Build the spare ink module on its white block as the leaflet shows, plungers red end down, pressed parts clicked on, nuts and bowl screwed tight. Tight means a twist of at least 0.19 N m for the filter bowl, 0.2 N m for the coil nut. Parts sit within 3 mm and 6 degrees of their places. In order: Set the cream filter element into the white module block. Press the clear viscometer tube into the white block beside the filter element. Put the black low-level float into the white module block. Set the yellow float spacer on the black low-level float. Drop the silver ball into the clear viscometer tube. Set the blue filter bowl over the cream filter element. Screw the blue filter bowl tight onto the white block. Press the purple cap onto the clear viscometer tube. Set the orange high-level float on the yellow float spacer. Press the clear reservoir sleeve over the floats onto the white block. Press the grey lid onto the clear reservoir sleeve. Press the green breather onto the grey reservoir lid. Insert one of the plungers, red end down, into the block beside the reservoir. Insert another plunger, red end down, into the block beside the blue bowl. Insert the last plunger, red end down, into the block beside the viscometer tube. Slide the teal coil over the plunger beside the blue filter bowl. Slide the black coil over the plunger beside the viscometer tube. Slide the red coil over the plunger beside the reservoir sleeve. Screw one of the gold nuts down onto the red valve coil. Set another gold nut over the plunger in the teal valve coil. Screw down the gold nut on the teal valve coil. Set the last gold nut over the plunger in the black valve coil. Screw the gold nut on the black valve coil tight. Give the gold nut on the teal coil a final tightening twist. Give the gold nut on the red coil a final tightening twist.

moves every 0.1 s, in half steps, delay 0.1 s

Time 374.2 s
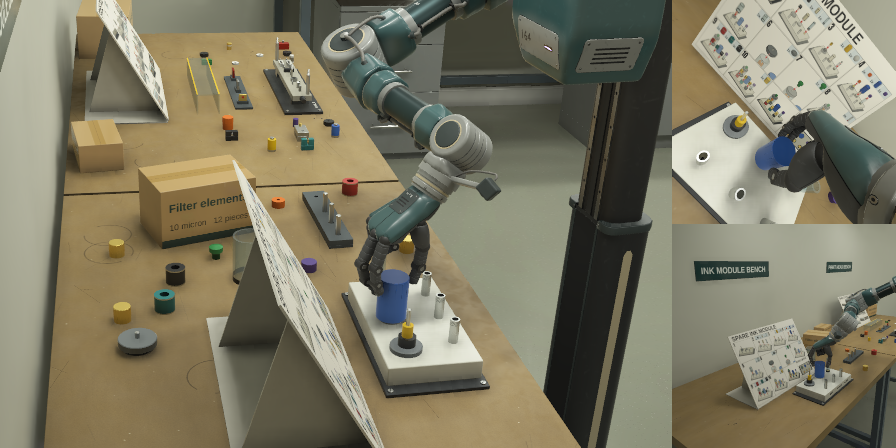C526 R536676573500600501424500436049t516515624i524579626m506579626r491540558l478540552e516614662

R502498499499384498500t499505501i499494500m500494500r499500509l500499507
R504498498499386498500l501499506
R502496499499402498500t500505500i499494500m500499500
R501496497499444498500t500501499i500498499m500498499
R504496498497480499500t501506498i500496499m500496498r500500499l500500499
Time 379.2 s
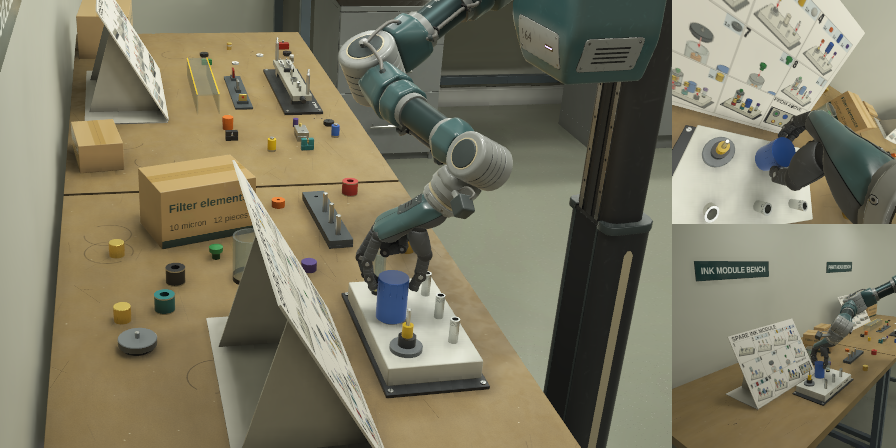C526 R536676573501600501400501503045t515518624i524578626m507578626r491541558l478540553e527616644

R503498501498374501500t500497500r500500502l501500502
R500498500498376501500r500499504l501499503e441456590
R500498500500380500500t501501500i499498499m500498499r499499508l500499507
R503498501499384498500t501505500i499494500m500494500e457438559
R502496499499388498500
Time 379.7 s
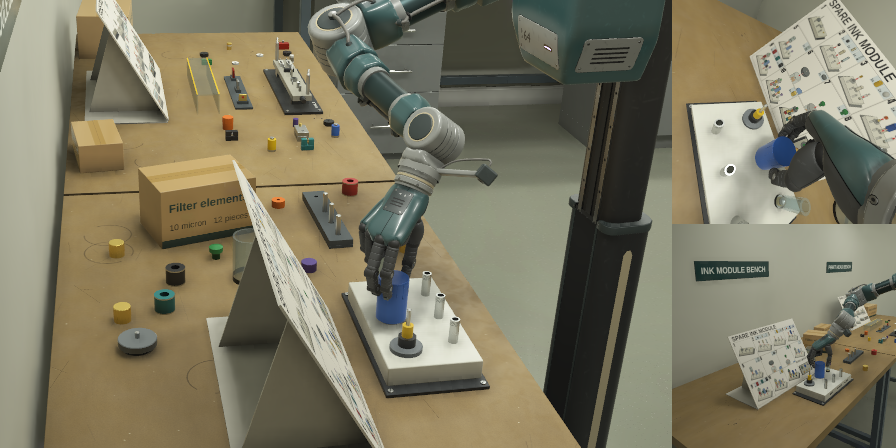C526 R536676573499600502451501413046t515516624i524578625m507578625r490540564l479539558e514611666

R502498499499410498500t500504500i500501500m499500500
R502498499499452498500t500501500i500499499m500498499
R504498498t500506499i500495499m500495498r500501499l501501499
R504498498499498498500t500513498i499492499m500492498r500500497l501501497
Rt501516497i499491499m500491498
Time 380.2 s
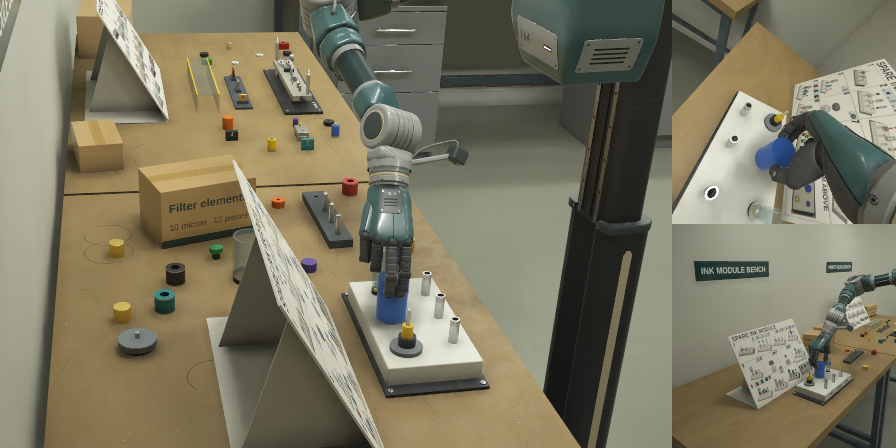C526 R535676573500600501500501400040t515521624i524575625m506575625r490540565l479539559e508597669

Ri499493499r500500497l501500497
R504500500500520500500t501517496i499491499m500490498r500500497l501500498
R504500500500560500500l501500498
R504500500500594500500i499492499r500500497l500500498
R502500499499614503500
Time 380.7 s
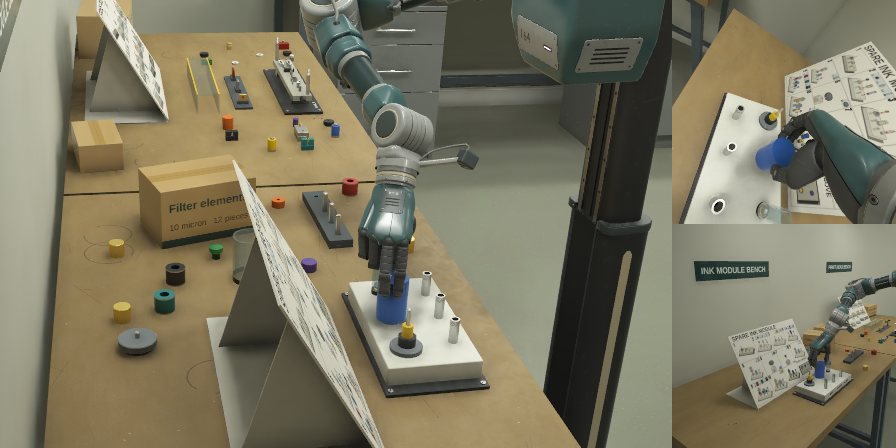C526 R536676573501600501474501403038t514522624i524575625m506575626r490540561l479540555e509602670

R502500499499622503500r500501497l500500498
R502500499501626502500
R502500499501626502500r500501498l500501498e571564417
R502502499501626502500
R503502501501624502500t501511498i499494499m500493498e564514407
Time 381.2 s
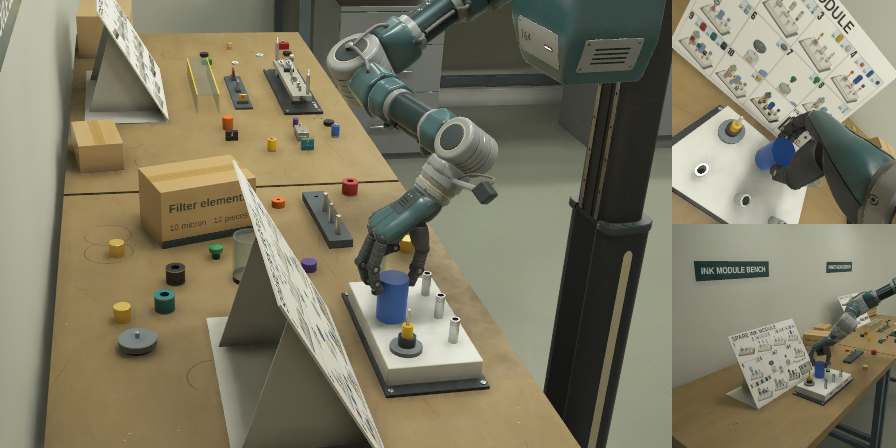C526 R536676573501600500401501487038t515521624i524575625m506575626r490541557l478540552e527624653

R503500501501618502500t500504500i500499500m500498500l500499501e546480408
R503500501503606501500t500499500i500501500m500501500r500500501e528450415
R501500502501536502500t500499500i500502500m500502500
R501500502500448500500t500498500i500502500m500502500e463472524
R502500504499392498500t500498500i500502500m500502500e449502570
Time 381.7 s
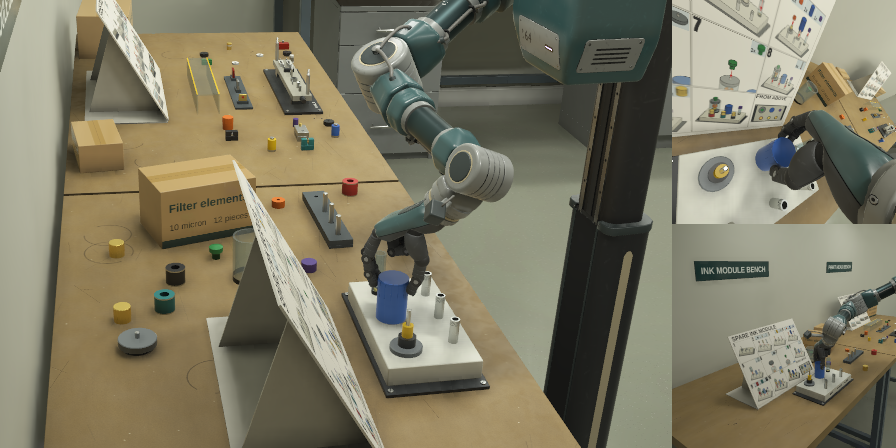C526 R536677572500600500406500534043t515519624i524577625m506577626r490541558l478540553e530616640

R501498506502376499500t500497500i500502500m500503500e451522596
R502498504500374500500m500502500e452514602
R501496502500376500500t500497500r500500502l501500502
R500496500498378501500m501499500r500499504l501500503e443456589
R502498499499380498500t500501500i500499500m501498499r500499508l501500506e451450578
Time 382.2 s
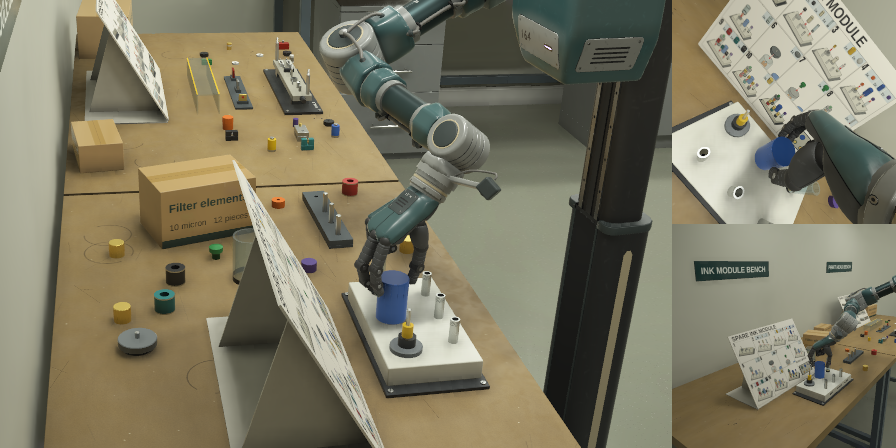C526 R536676573500600502419501441048t515516624i524579625m506580626r490541559l478539554e519616659

R503500501499384498500t500505500i500495500m501494499r500500506
R502498499499388498500l500500503
R501496497497410499500t500505500i500498500m499500500
R503496496497452499500t500501500i499498500m500499500
Rt500507499i499496499m500496499r500500498l500500499
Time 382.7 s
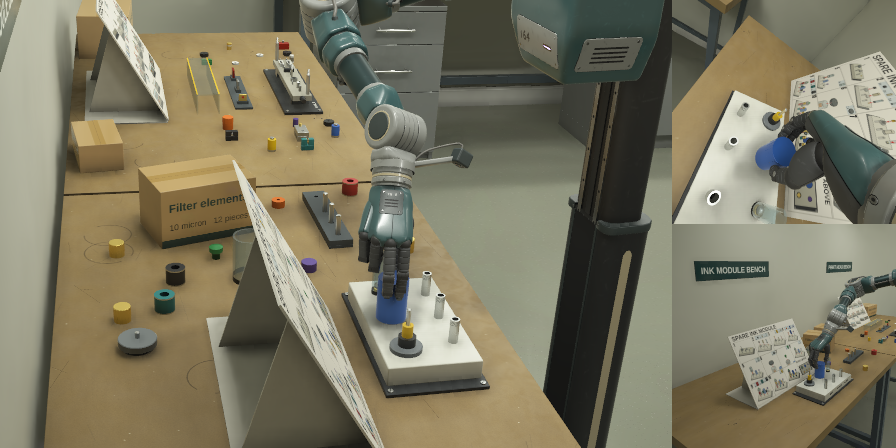C526 R535676574499600501497501400042t515520625i524576626m506577625r490540566l479539559e509599670

R502498499499498498500t501514497i499493499m500493498r500500497l501500497
Rt501517496i499492499m500492498
Rt501517496i499491499m500491498r500500497l501501497
Rr500500497
Rl500500498
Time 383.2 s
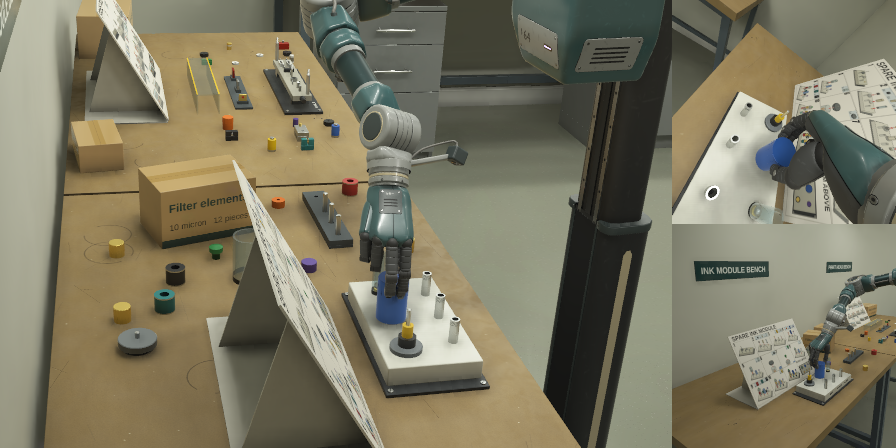C526 R536676574500600500500500400039t515521624i523575626m506575625r490540562l479540556e508597670

Rr500500497l500500498
R503498496t500512498i500494499m500494499l500500498
Rr500501497l500501498
Rl500501498
Rm500495499r500501498l500501498
hold
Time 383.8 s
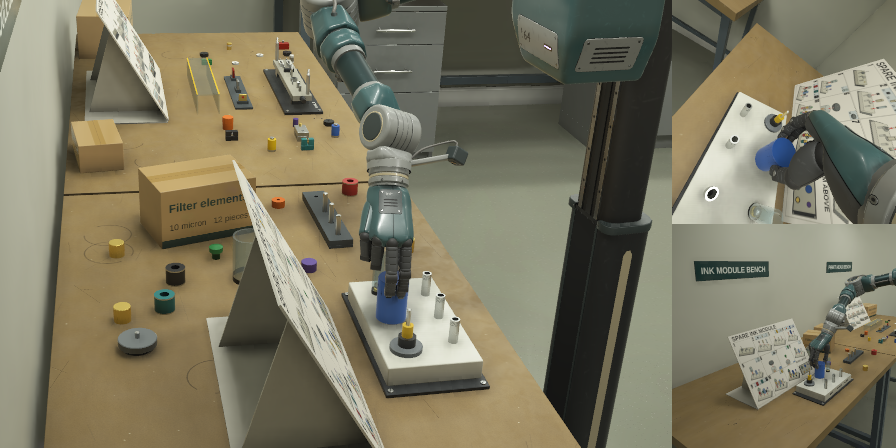C526 R536676573500600500500500400039t515520624i524574625m506575625r490541558l478541552e508597670

R502498499500504500500t501515497i499494499m500494498r499501499l500501499
R504500498501538502500t501517497i499493499m500493498
R504500498501578502500t501518496i499492499m499492498r499501499
R502498499500606500500t501513498i499495499m499495499r500501499
R502500499498618501500t501514497i499494499m499494499
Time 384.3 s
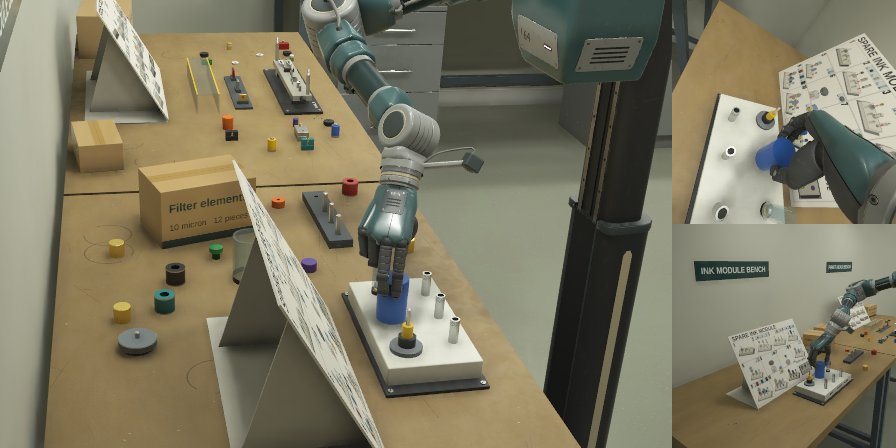C526 R536676573500600501465501406039t515521624i524574626m506575625r490542556l478542551e510605670

R501500497499624503500t501516497i499493499m500493498
R501500497501626502500t501517496i499492499r500501500
R502500499501626502500t501518496m500492498e574558413
R502500499501624502500t502517496m500493498e569532409
R503500501503620501500t501508498i500497499m500497499e553494408
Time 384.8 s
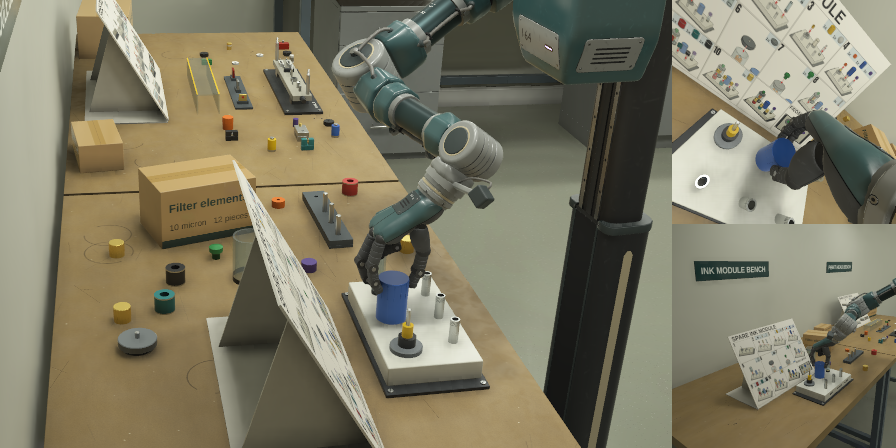C526 R536676573500600500401500488039t514521624i524574626m506575625r490543556l478542551e525623654

R503500501503614501500t500499500i500500499m499500500r500499500e539464411
R501498502501574502500i500501500m500501500e514452436
R501498502500490500500t500498500i500502500m500501500
R502498504500414500500t500498500i500502500m500502500e452488550
R503498505499380498500t500497500i500503500m500503500e452522589
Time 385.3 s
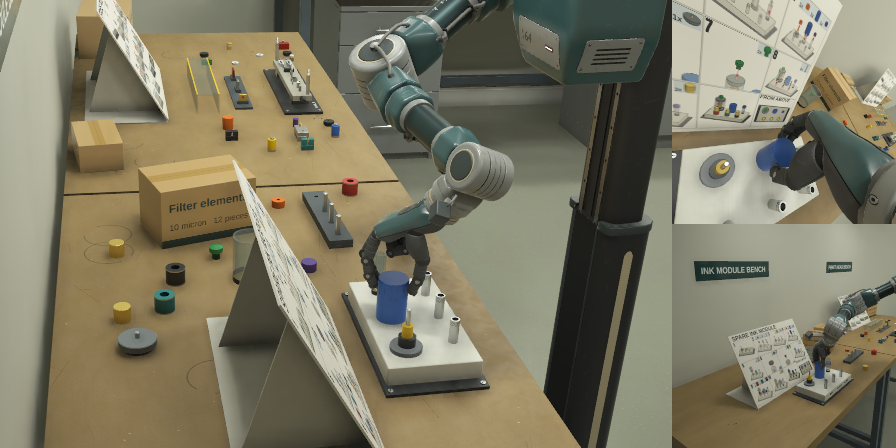C526 R535676572500600501403500524044t514518624i524577625m506577625r490542556l478542551e528616642

R503500505500376500500t500497500m500503500e455528603
R501500502500376500500m500501500r500499504l501498502e447496601
R500498500500376500500m500499500l500499503
R502498499499378498500t501499500r500499507l501498505e446452585
R502498499499382498500t501504500i500496500m500496500r500499507l501498507
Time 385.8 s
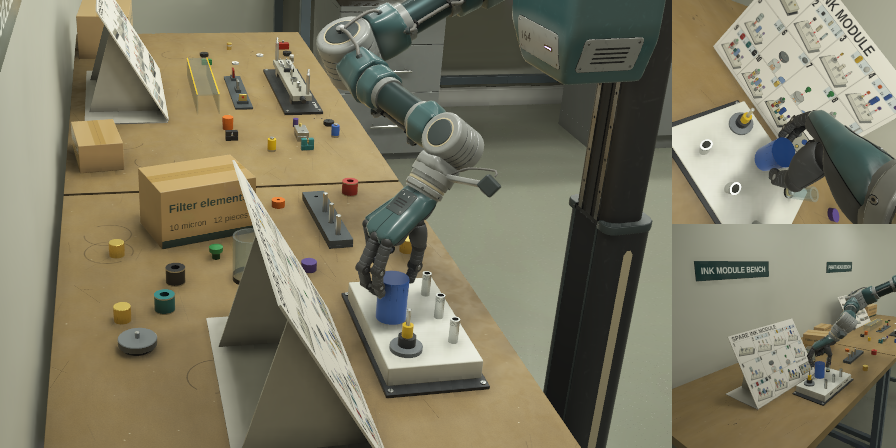C526 R536676573500600502426501432049t514515624i524579625m506579625r490541560l478541553e518615661

R503498501499386498500t501505500i500495500m500495500
R502496499499394498500i500495500m500495500
R501496497497430499500t500504500i499499500m501500500
R503496496497470499500t500501500i499498500m501498499
Rt500508499i499496500m500496499r500500498l500501498
